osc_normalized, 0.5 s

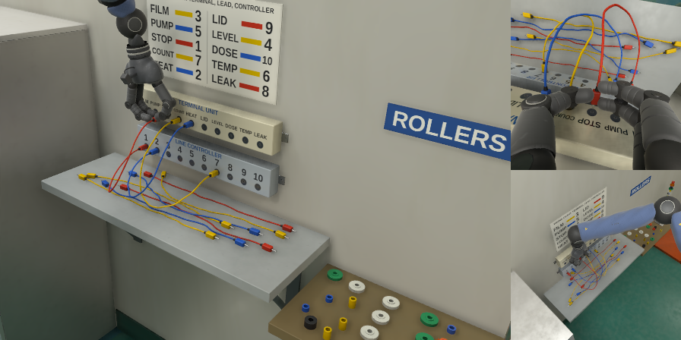R 918 -15 214, 14 -11 -98, -26 95 -15, 5, tips 0 -15 159, 15 12 160, -15 14 160. Base. Camera 162 -1105 697, 66 61 -43, 70 -72 5

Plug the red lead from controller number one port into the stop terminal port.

[0.065, 0.003, -0.012, 0.001, 0.003, 0.019, 1.00, 0.000, 0.000, 0.000, 0.000, 0.000, 0.000, 0.000, 0.000, 0.000, 0.000, 0.000, 0.000]
